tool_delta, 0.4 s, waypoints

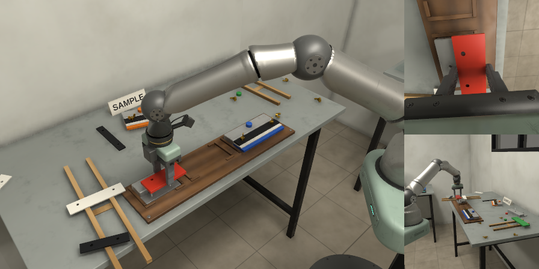R -107 684 710, 0 100 0, 65 0 -76, 49. Camera 768, 0 61 79, 100 0 0

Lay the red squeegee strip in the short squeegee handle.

R492502511499499501490
